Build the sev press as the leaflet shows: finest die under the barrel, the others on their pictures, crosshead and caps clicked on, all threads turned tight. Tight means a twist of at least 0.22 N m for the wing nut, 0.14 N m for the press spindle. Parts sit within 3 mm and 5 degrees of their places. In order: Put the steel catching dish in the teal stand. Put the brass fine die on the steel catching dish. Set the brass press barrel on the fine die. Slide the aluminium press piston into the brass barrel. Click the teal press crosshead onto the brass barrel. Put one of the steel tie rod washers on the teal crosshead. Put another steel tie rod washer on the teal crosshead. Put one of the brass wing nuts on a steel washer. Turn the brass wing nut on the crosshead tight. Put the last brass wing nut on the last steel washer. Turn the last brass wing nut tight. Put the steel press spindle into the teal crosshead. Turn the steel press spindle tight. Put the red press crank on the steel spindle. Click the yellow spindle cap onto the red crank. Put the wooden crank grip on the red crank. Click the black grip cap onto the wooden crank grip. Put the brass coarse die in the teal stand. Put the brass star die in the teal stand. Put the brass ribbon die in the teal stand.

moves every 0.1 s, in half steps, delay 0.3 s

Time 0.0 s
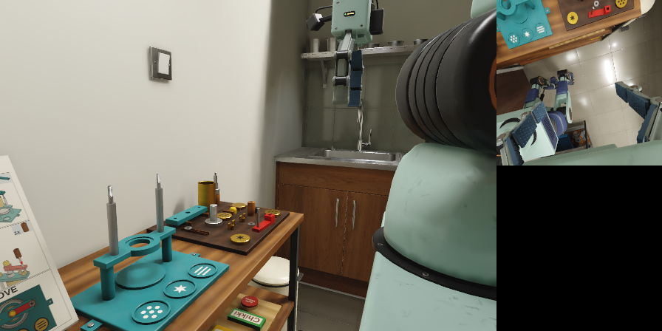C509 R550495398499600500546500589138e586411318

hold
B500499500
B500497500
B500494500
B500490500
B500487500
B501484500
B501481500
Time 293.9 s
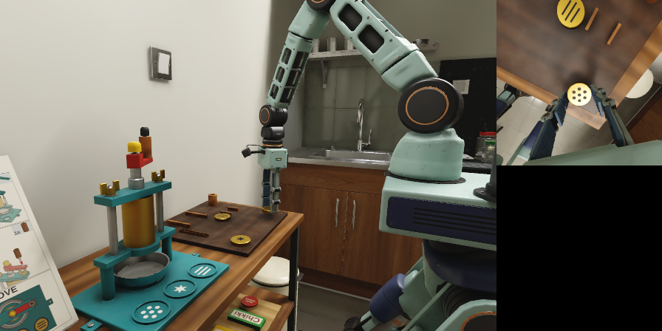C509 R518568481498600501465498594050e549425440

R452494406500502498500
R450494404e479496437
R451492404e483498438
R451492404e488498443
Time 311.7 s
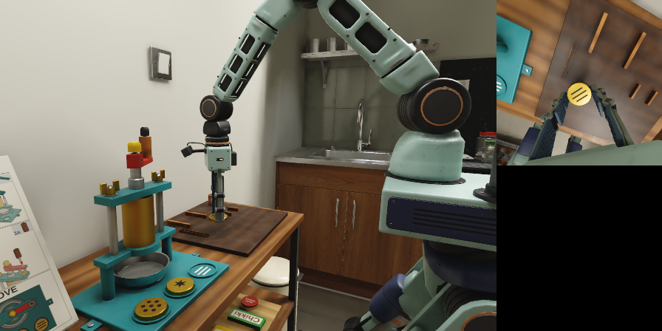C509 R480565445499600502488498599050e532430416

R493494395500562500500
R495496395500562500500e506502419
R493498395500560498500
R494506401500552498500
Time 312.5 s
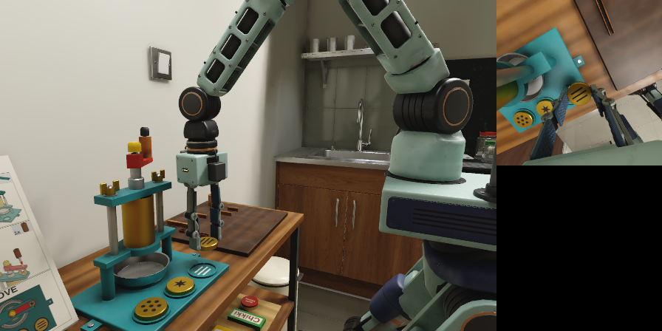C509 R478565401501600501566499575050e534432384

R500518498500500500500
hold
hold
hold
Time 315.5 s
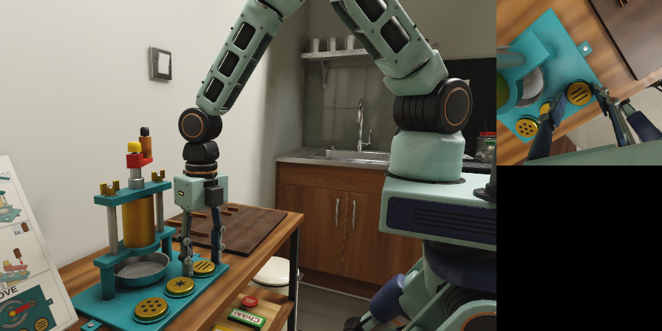C509 R477574397499600501571501570060e531436382

R530432486502500500515
R544424477
R554428473
R550432475
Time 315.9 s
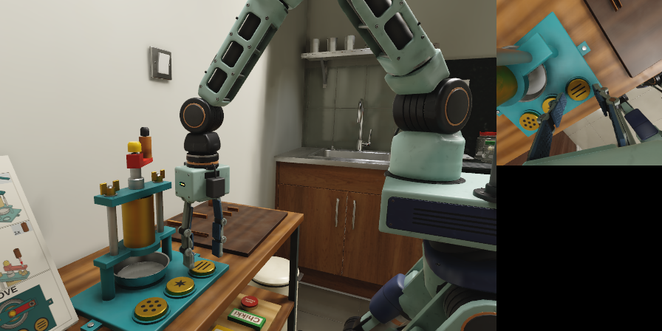C509 R479566396498600501571501570060e539429382

R541438481
R528452488
R517462492
R505474497
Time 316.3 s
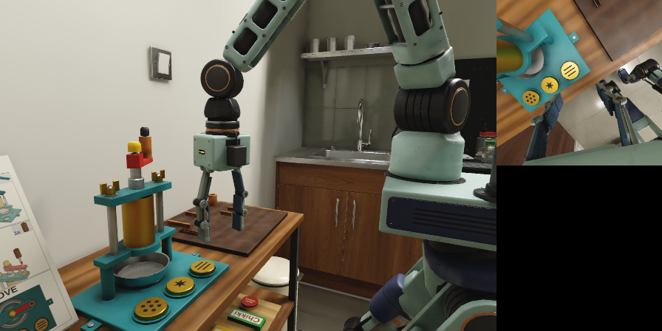C509 R490551391498600501571501570075e555418382

R500484498
hold
R500500500
hold
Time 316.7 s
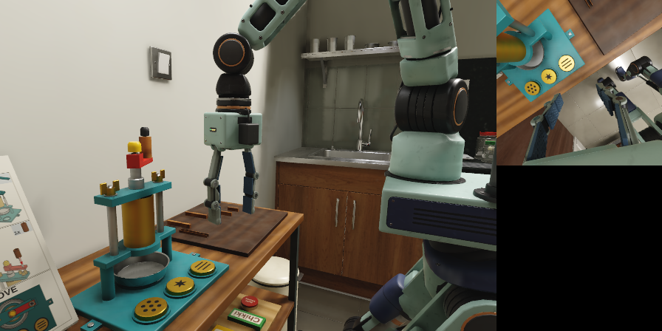C509 R493543390498600501571500570075e560415384

hold
hold
hold
hold
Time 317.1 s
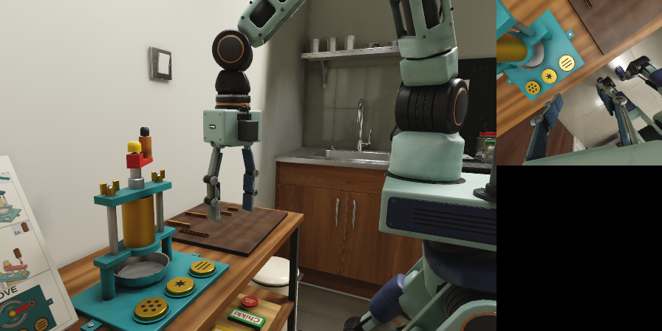C509 R493543390499600501571500570075e560415384

hold
hold
hold
hold
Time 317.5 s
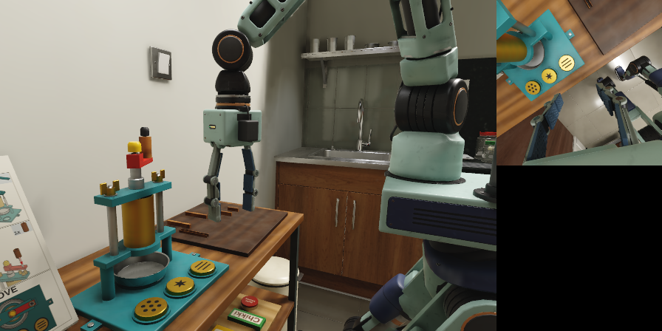C509 R493543390499600501571500570075e560415384

hold
hold
hold
hold
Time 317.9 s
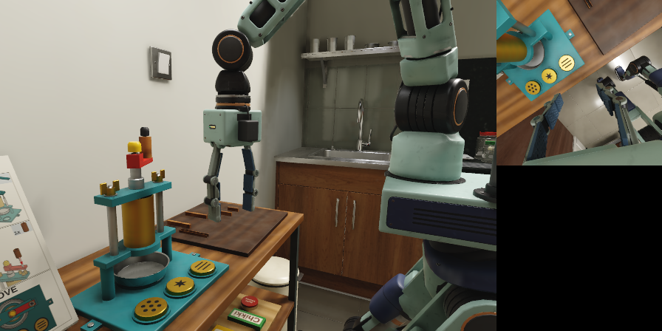C509 R493543390499600501571500570075e560415384

done
